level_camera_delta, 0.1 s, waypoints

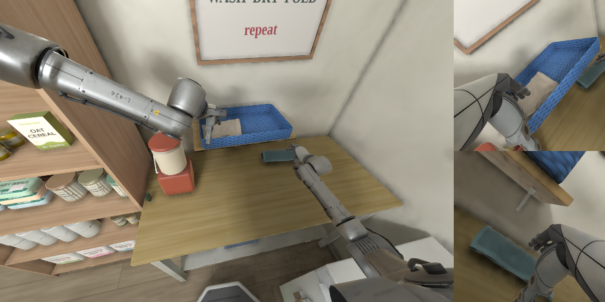R 379 651 623, -3 91 42, -7 -42 91, 103, tips 9 -8 134, 25 111 135, 7 111 135, -12 111 132. L -51 352 483, 5 99 10, -17 11 -98, 104, tips 9 10 133, 25 -110 136, 7 -113 136, -11 -113 131. Base. Camera 757, 0 69 73, 100 0 0

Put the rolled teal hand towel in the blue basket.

R499500525500500500500t500500500i500499500m500500500r500499500 L499500500499500500500t500500500i500498500m500500500r500500500 B499500500
